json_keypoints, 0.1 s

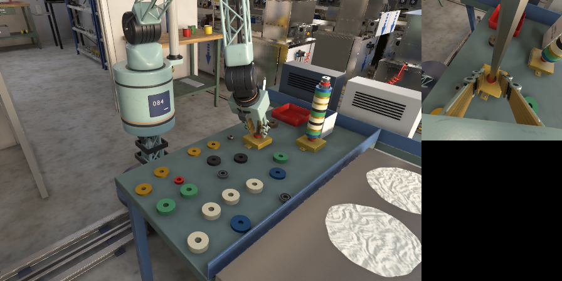R 651 141 60, -15 55 -82, 96 26 0, 45. Camera 1252 -670 609, -63 58 -52, 67 74 2
{"arm": {"points": [669.6, 74.9, 157.9, 619.9, 132.7, 59.8, 682.3, 149.7, 59.5]}}

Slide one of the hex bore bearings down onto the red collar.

{"arm": {"points": [680.5, 36.0, 169.4, 630.9, 93.9, 71.2, 693.3, 110.8, 71.0]}}
